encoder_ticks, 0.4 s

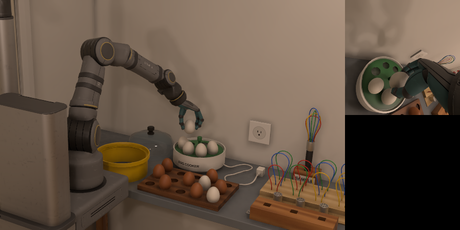R joints -20 26 -35 101 -14 27 48, 545 -132 995, -1 0 -100, 70 -71 0, 36, tips 13 15 104, 17 64 105, 3 62 105. Torso joints 576. Base. Camera -1159 -934 1701, 84 43 -33, 47 -88 3
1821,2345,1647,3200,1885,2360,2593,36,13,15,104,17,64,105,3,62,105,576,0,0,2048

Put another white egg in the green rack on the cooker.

1828,2520,1658,2988,1940,2466,2700,21,14,25,103,17,57,104,3,60,104,576,0,0,2048
